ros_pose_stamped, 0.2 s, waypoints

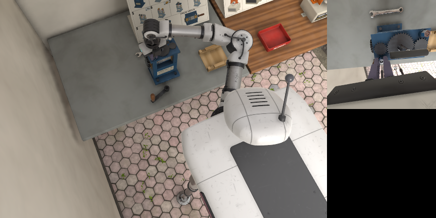R 697 113 231, 0 0 -100, 12 -99 0, 12. Base. Camera -6 351 1587, 31 -12 -94, -39 -92 -1
pose: {position: {x: 0.6975, y: 0.1125, z: 0.2311}, orientation: {x: 0.998, y: 0.062, z: -0.001, w: 0.001}}
gripper: {position: 0.0118}
base: {forward: 0.0000, left: 0.0000, turn_left: 0.000}

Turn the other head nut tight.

pose: {position: {x: 0.6976, y: 0.1124, z: 0.2301}, orientation: {x: 0.978, y: -0.207, z: -0.003, w: 0.005}}
gripper: {position: 0.0000}
